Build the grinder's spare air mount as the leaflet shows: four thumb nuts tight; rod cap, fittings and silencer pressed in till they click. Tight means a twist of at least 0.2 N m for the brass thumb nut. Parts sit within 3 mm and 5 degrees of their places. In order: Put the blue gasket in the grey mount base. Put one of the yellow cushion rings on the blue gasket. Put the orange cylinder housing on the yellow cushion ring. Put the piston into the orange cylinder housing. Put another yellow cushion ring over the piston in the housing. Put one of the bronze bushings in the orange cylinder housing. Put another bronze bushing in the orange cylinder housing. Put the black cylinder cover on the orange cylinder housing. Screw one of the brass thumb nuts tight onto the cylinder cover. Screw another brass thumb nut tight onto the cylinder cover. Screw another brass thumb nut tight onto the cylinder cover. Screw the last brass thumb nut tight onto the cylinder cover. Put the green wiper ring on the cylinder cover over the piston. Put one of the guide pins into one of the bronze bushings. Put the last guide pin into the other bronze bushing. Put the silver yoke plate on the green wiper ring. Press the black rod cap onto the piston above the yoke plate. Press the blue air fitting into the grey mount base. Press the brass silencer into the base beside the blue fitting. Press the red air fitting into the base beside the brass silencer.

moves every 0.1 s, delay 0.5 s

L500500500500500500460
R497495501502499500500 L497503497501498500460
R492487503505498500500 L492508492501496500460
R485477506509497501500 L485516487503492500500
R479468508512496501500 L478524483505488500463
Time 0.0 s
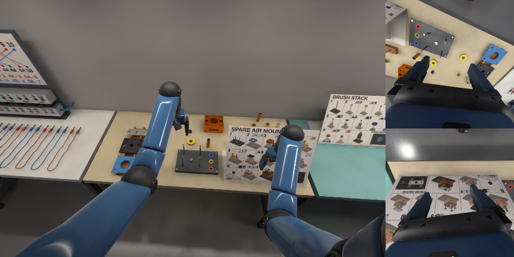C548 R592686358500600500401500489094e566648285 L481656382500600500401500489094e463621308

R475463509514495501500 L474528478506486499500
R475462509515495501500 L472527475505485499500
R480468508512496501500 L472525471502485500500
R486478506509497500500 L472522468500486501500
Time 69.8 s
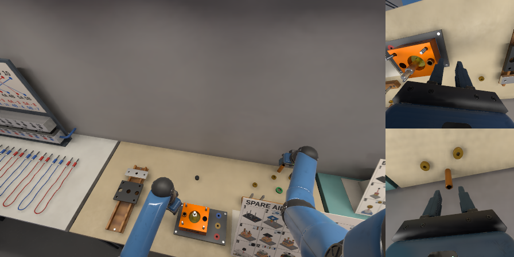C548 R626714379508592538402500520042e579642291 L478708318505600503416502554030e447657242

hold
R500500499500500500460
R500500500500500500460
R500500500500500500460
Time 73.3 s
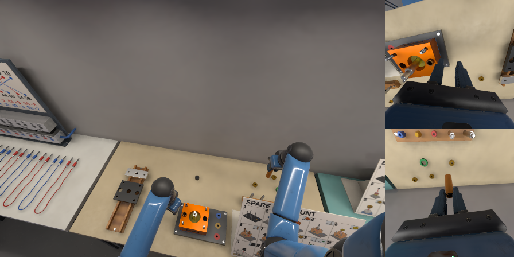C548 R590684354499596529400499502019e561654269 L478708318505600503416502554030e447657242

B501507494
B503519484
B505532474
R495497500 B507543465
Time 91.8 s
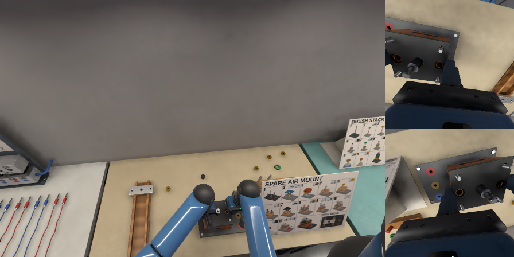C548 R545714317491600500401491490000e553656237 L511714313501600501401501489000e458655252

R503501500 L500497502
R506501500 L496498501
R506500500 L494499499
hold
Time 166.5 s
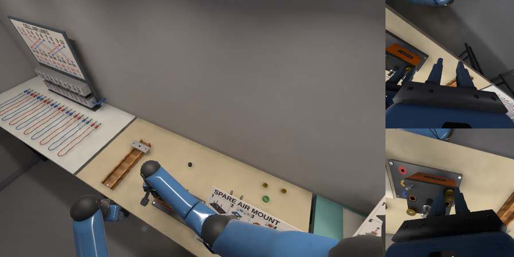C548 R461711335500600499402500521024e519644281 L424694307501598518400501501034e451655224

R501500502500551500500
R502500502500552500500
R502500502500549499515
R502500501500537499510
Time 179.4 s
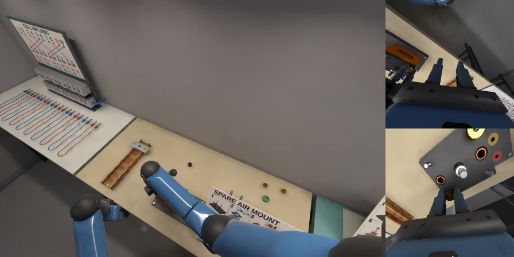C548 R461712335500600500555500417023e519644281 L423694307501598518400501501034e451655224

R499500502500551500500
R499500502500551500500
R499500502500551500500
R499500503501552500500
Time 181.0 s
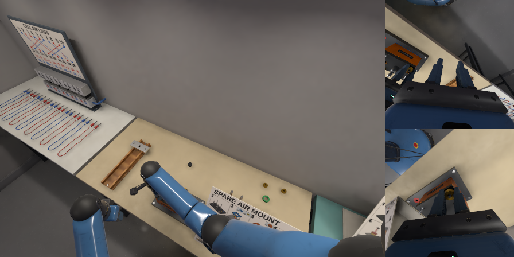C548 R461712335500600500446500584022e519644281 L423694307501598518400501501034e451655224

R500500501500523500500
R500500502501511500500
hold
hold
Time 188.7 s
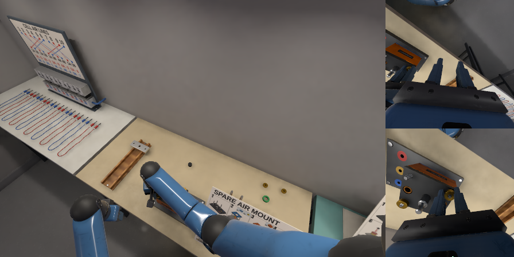C548 R461712335500600500401500486024e519644281 L423694307501598518400501501034e451655224

hold
R500500500500500500515
R500500500500500500510
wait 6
R500489500
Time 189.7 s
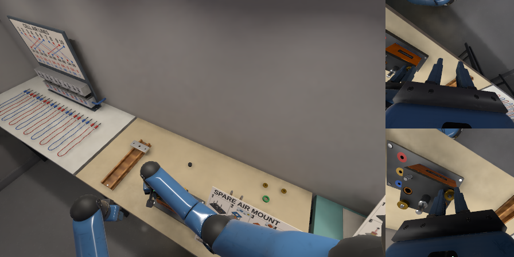C548 R461712335500600500401500487024e519644281 L423694307501598518400501501034e451655223

R501478501500500500511
R505468503500501500500
R510461507500502500500
R522464514500503499500
R534472520499505499500
R542482523498506499500
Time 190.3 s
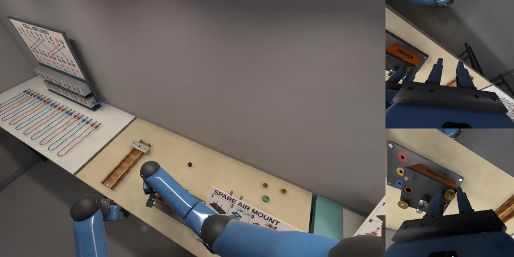C548 R461710335500600500401500487034e519644281 L424694307501598518400501501034e451655223

R547489523498506499500
R548493522498506499500
R549495520498506499500
R550498517498506499500
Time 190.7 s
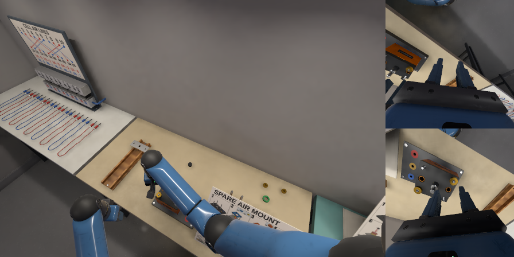C548 R466695338500600500401500489045e522645281 L424694307501598518400501501034e451655224

R550500516498506499500
R550501514498505499500
R551501513498505499500
R551502511498506499500
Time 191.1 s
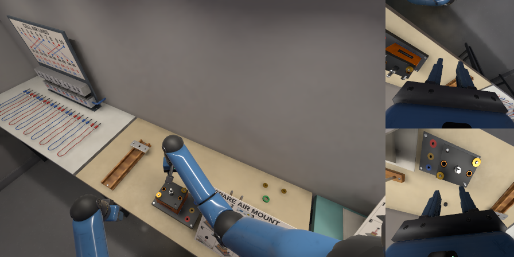C548 R486689348500600497400500498045e529646284 L423694307501598518400501501034e451655223

R552503510498506499500
R552504508498505499500
R551505507498505499500
R551506505499505499500
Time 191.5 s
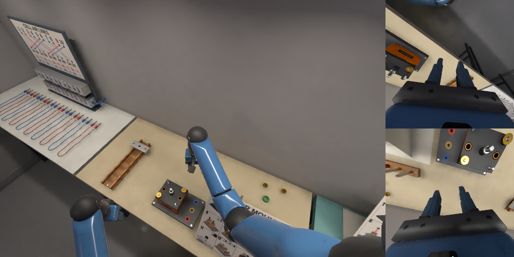C548 R508689355501600494400501507045e537647287 L424694307501598518400501501034e451655223

R552507504499505499500
R552508502499506499500
R552509501499506499500
R551511499500505499500
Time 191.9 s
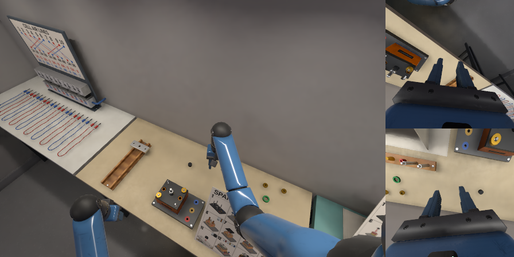C548 R531690360500600490401502516045e545647288 L423694307501598518400501501034e451655223

R551512498501505499500
R551513496501506499500
R550514494501506499500
R549516493502505499500
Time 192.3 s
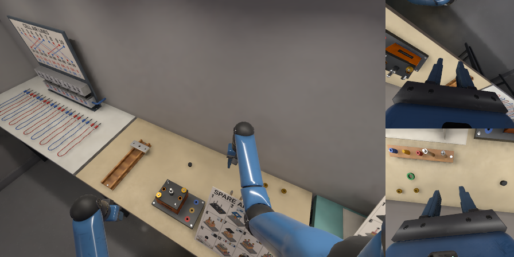C548 R554693361500599488403503524045e553647289 L423694307501598518400501501034e451655223

R548518492502505499500
R547521490503505499500
R545523489503505499500
R543526487503505499500
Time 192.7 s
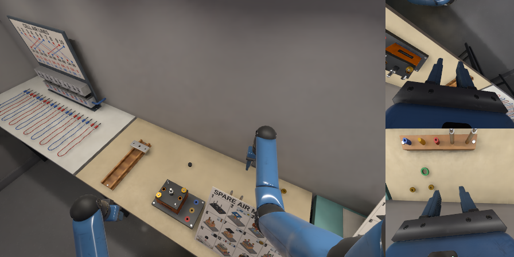C548 R577699360500599488405503532045e561647289 L423694307501598518400501501034e451655223

R541529487504505499500
R535532487505504499500
R529533489504504499500
R518529492503503499500
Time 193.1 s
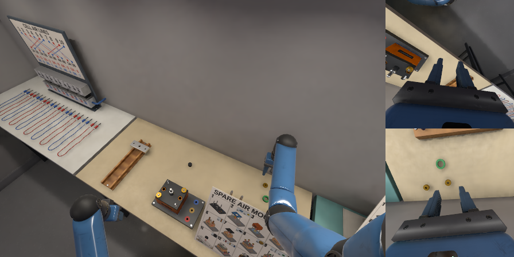C548 R599707357500600491408503540045e569646288 L423694307501598518400501501034e451655223

R508522496
R502511499501500500500
hold
hold
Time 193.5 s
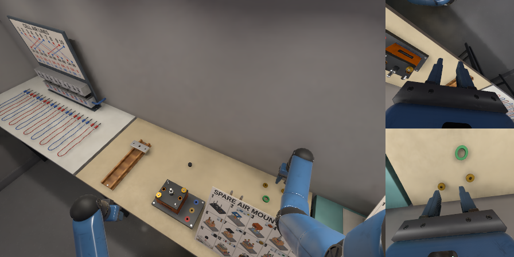C548 R617720351499600497411501546045e575646286 L423694307501598518400501501034e451655223

R499500500
R500501500
R501506501
R501512502500500499500
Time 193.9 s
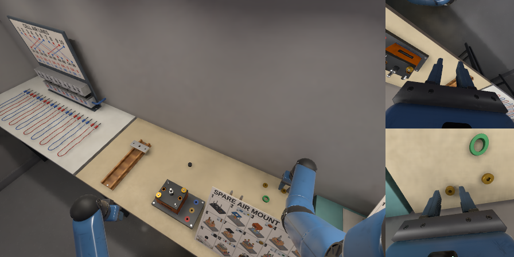C548 R622730349500600499413500549045e579644287 L423694307501598518400501501034e451655223

R500514501
R500511501
R500506500
hold
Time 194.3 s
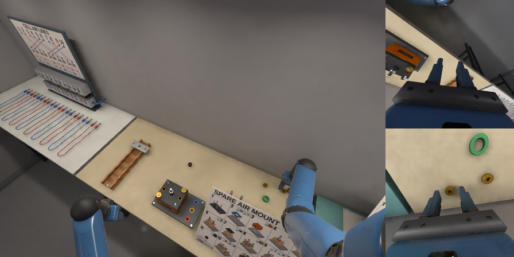C548 R622730349500600500413500549045e579644287 L423694307501598518400501501034e451655223

hold
R500499500500500500472
hold
hold
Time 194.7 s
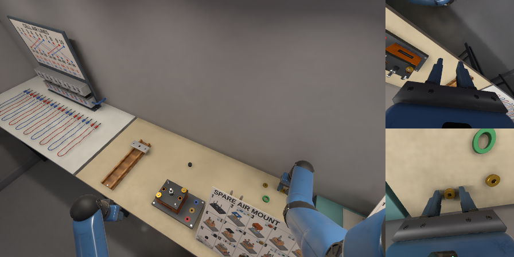C548 R622735349501600500413501549045e581642290 L423694307501598518400501501034e451655223

R500500500
hold
hold
hold
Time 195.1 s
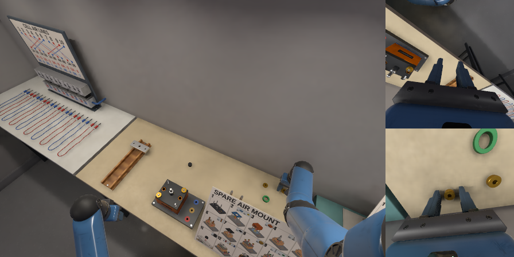C548 R622736349501600500413501549045e581642291 L423694307501598518400501501034e451655223

R500500500500500500490
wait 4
R500490500
R500478500
R498465500500500501500
R495456500
R492451501499500502500
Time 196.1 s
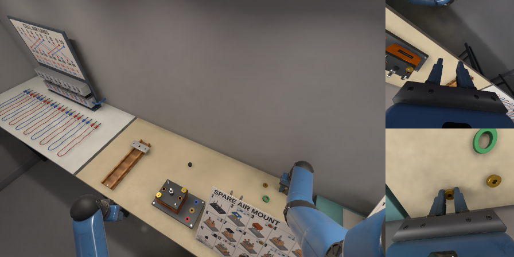C548 R622736349501600500413501549023e581642291 L423694307501598518400501501034e451655223

R488450501499500503500
R483451501499500503500
R478453501500500503500
R473456500502500503500
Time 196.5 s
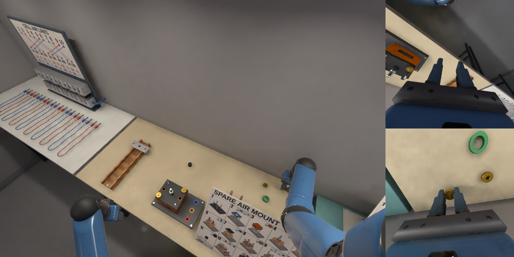C548 R622727349500600500413500549023e578645286 L423694306501598518400501501034e451655223

R468459498504500503500
R462465495505499501500
R458472492506499500500
R454480489506499499500
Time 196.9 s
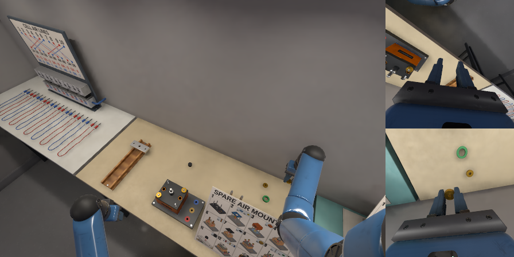C548 R617705350497600500413498549023e574647283 L423694307501598518400501501034e451655223

R452488486506498499500
R452499483504497499500
R453508481502497499500
R455515480500496500500
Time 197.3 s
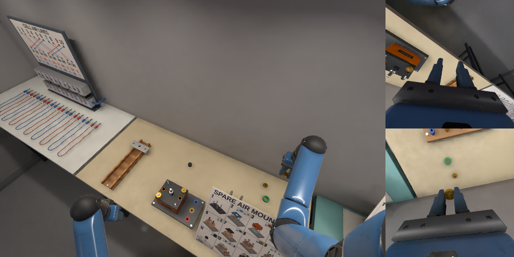C548 R603687349495600506413493548023e569650278 L423694307501598518400501501034e451655223

R456519479497496501500
R458521479495496502500
R461520481494496503500
R469512486495497503500
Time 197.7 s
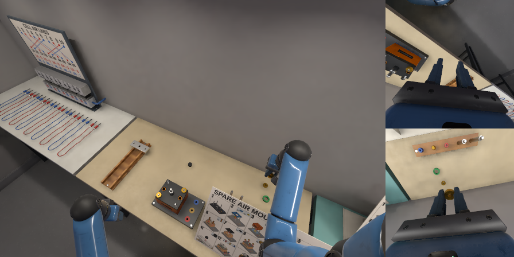C548 R583682343497599514411491545023e559655266 L424694307501598518400501501034e451655223

R478503491497498503500
R488499496
hold
hold
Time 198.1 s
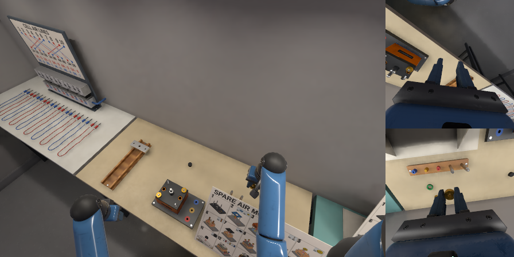C548 R563689334496599510409493540023e553657253 L423694307501598518400501501034e451655224

hold
B502502502
B508509509
R499500500 B516518517
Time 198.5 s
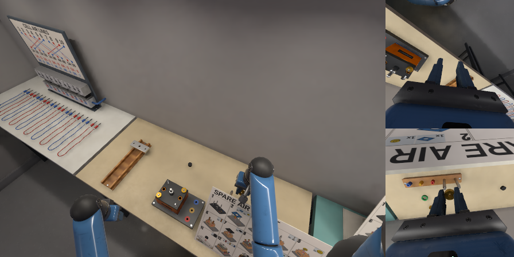C548 R553692330493600505408491537023e553657250 L424694307501598518400501501034e451655223

B523527525
B528534531
B532539535
B534541537
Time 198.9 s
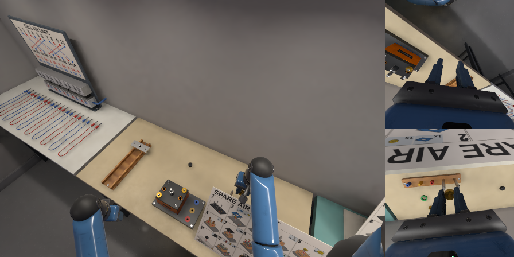C547 R552692330492600505408491537023e552657250 L423694307501598518400500501034e451655224

B533540537
B529536534
B524530528
B519522521
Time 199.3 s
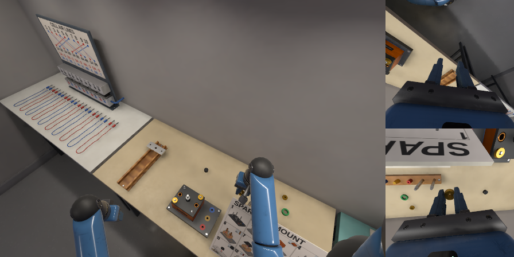C548 R553693330492600505408491537023e554657248 L423694307500598518400500501034e452655222

B512513513
hold
hold
hold
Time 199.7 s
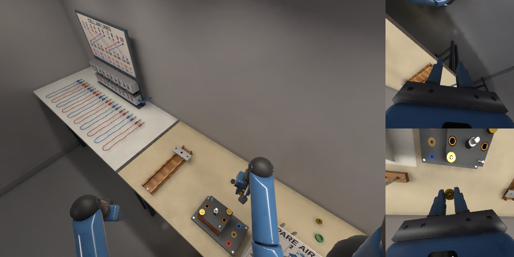C548 R553692329493600505408492537023e556657247 L424694306501598518400501501034e454655222

hold
hold
hold
hold
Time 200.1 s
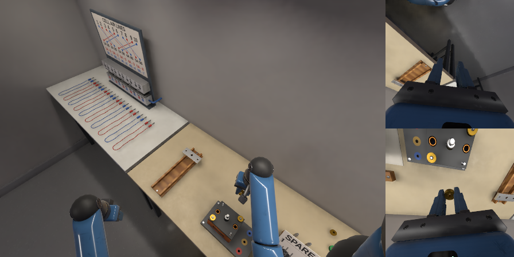C548 R554692329493600505408492537023e554657249 L424694306501598518400501501034e452655222

hold
hold
R494503497500498499500
R483507494499495498500
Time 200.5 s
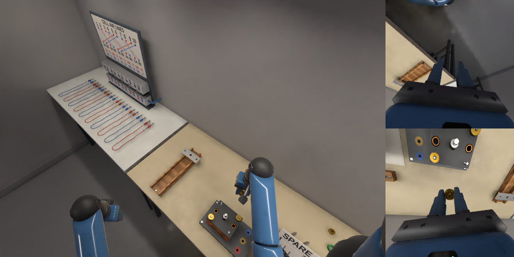C548 R553692330492600505408491537023e552657250 L423694307501598518400501501034e451655224

R471511492498492497500
R464514491498491496500
R467514491498492496500
R474514493498493498500
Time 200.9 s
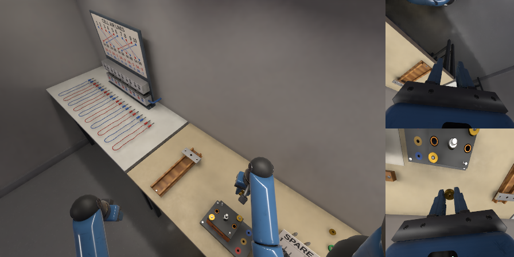C548 R552693329493600505407491537023e553657250 L423694307501598518400501501034e451655223

R486516496499496499500
R496516498
R500510499
hold
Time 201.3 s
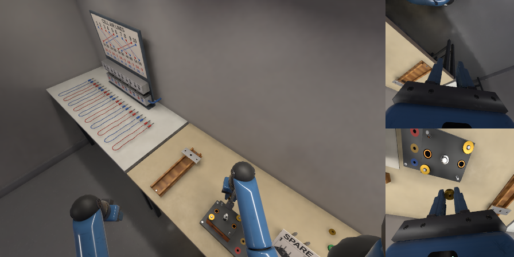C548 R540698326498600502403498526023e553657248 L424694307501598518400501501034e451655223

hold
hold
R499500500
R499502500499500500500
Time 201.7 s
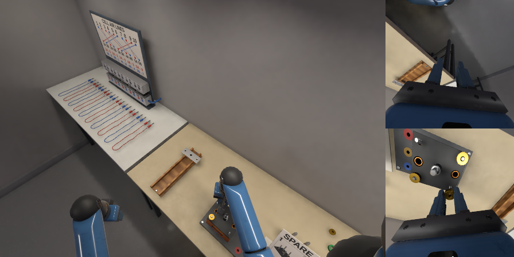C548 R534705324500600500402500521023e553657247 L423694307501598518400501501034e451655223

R499503501
R499504500
R499505500
R500505500
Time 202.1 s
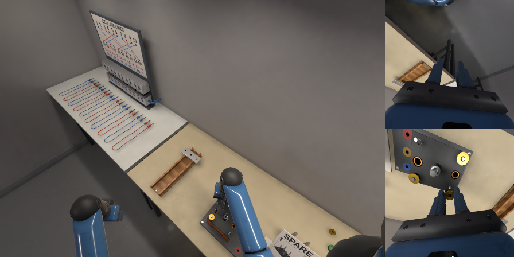C548 R534705324500600500402500521023e553657247 L424694307501598518400501501034e451655223

R500505500
R500506500
R500506500
R500505500
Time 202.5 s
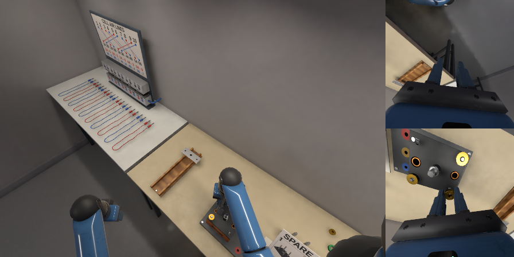C548 R534707324500600499402500521023e553657248 L423694307501598518400501501034e451655223

R500503500
R500501500
hold
hold
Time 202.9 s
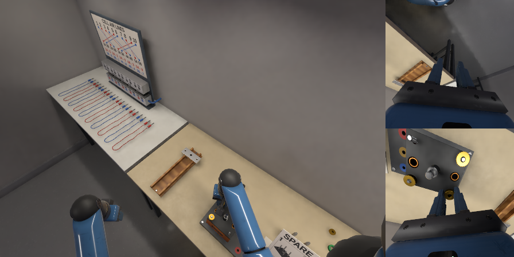C548 R534710325500600499402500521023e553657248 L423694307501598518400501501034e451655223

R500500500500508500500
R500500500500518500500
R500500500500531500500
R500500500500542500500
R500500500500546500500
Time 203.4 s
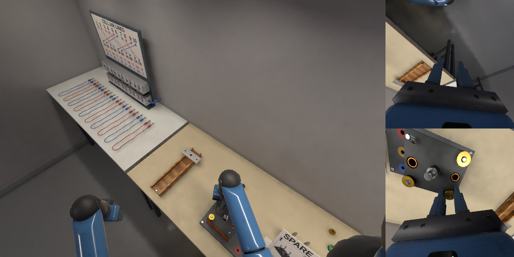C548 R534711325500600499402500521023e553657248 L423694307501598518400501501034e451655224

R500501500500546500500
R500501500500547500500
R500501500500547500500
R500501500500547500500
